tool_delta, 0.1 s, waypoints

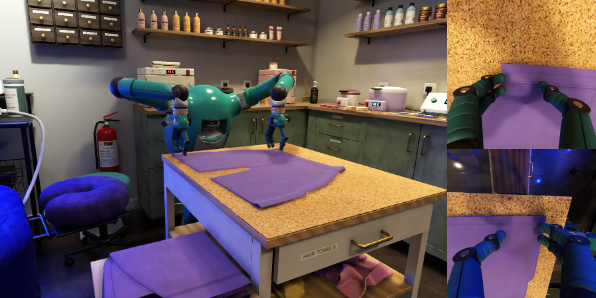R -175 288 1237, 0 100 0, -53 1 85, 52, tips 0 -35 146, 12 34 146, -12 34 146. L 246 288 1355, 0 100 -1, 53 -1 -85, 52, tips 0 35 146, 12 -34 147, -12 -34 147. Base. Camera 1102, 0 22 98, 100 -1 0

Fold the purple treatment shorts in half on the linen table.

R500500506501500500501t500499500i500500500m500500500 L500500506500501500501t500500500i500500500m500500500
